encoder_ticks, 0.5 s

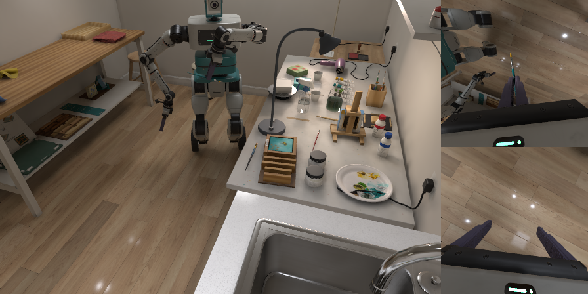R joints -27 53 -52 93 -4 -54 -20, 49 -427 345, 0 -34 -94, -100 0 0, 128. L joints 103 4 -84 51 -64 98 151, 509 -36 934, -20 -30 -93, 96 11 -24, 6. Torso joints 202. Base. Camera 2100 19 1651, -80 0 -60, 2 100 -2
1745,2650,1451,3105,2005,1432,1822,128,3225,2097,1097,2629,1325,3162,3764,6,202,0,0,2048

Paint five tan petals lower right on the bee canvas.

1745,2650,1451,3105,2006,1432,1821,128,3224,2096,1097,2627,1325,3163,3763,0,202,-28,0,2054
